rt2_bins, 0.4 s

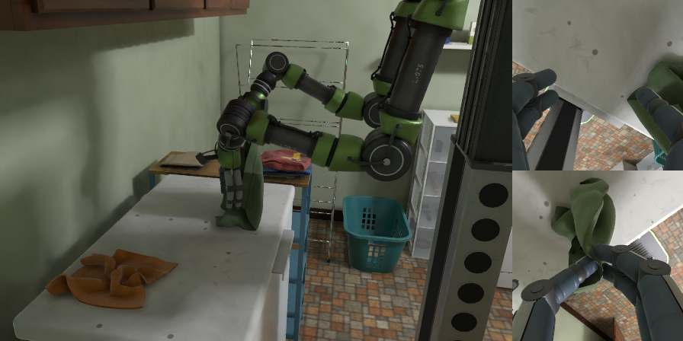R 514 -113 1101, 5 7 -100, -57 -82 -9, 0, tips 0 -7 146, 12 4 146, -12 6 148. L 523 143 1021, 0 0 -100, 51 -86 0, 79, tips 0 49 146, 12 -48 146, -12 -47 147. Base. Camera 238 1150 1496, 19 -91 -36, -98 -21 2

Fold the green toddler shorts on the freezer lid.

0 128 128 129 128 128 128 255 128 128 128 128 128 128 128 128 128 128 128 116 128 128 128 94 128 128 128 128 128 128 128 128 128 128 128 128
